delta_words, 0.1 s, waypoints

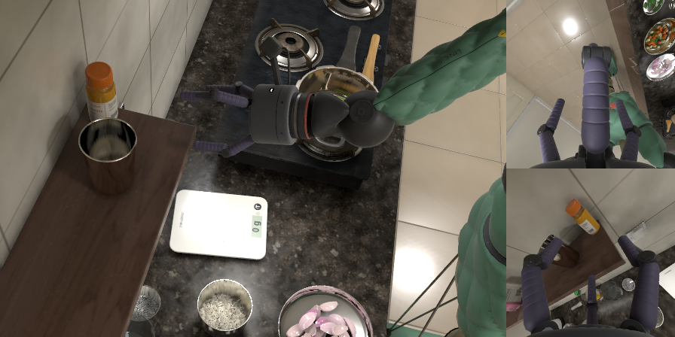R -3 704 617, -92 31 24, 29 13 95, 90. L 567 845 68, 0 100 0, -98 0 21, 102. Camera 1297, 9 80 59, 99 -11 0

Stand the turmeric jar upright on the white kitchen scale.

R left 66 up 15 away 8 tipaway 5 ccw 3 tipright 1 L right 0
